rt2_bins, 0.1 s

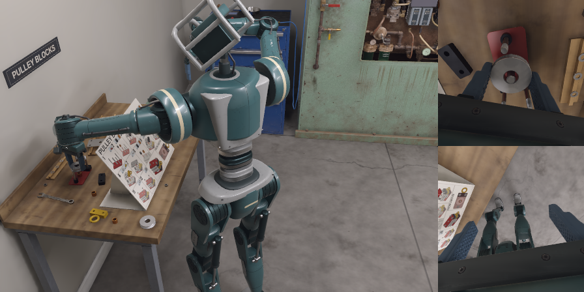R 396 -128 350, 0 0 -100, 0 -100 0, 110. L 482 461 66, 0 0 -100, 89 46 0, 57. Base. Camera -981 703 1042, 69 -46 -56, -57 -82 -4

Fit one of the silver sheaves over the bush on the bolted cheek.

0 128 128 128 128 128 128 0 128 127 123 128 128 128 147 128 128 128
